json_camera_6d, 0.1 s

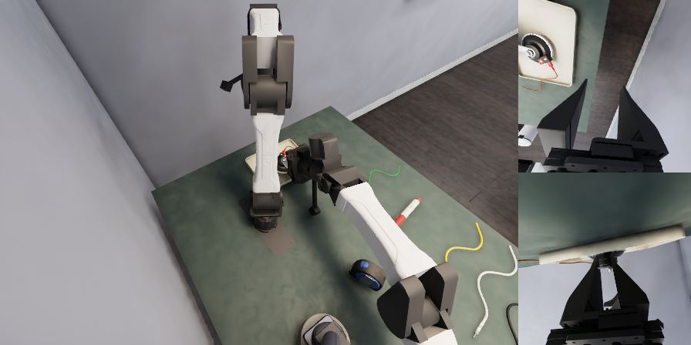R 103 -1 758, -41 -24 88, -87 39 -30, 19. L -24 -209 766, 1 61 79, -55 -66 52, 50. Camera 1457, 0 -60 -80
{"right": {"position": [0.103, -0.001, 0.758], "rotation": [0.274, 0.891, 0.363, -0.872, 0.389, -0.298], "gripper": 0.019}, "left": {"position": [-0.024, -0.209, 0.766], "rotation": [-0.837, 0.441, -0.324, -0.547, -0.659, 0.516], "gripper": 0.050}}

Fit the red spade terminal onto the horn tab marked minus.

{"right": {"position": [0.103, 0.001, 0.759], "rotation": [0.275, 0.892, 0.359, -0.872, 0.389, -0.299], "gripper": 0.040}, "left": {"position": [-0.024, -0.209, 0.766], "rotation": [-0.837, 0.441, -0.324, -0.547, -0.659, 0.516], "gripper": 0.050}}
